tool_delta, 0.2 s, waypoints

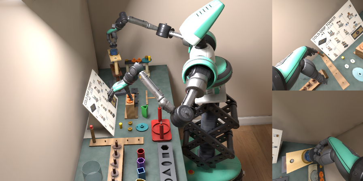R -228 839 1928, 1 100 1, -87 1 49, 8, tips 15 36 123, 23 58 124, 6 61 125, -10 43 56, -22 42 51. L -152 919 1345, 0 100 0, 98 0 -21, 96, tips 15 12 123, 21 -106 124, 4 -106 125, -12 -107 122, -28 -104 102. Base. Camera 1226, -4 54 84, 100 8 0

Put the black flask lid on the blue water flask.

R504502501499501500492t500508498i499497499m500493498r500500500l500500500 L501501499 B500500500
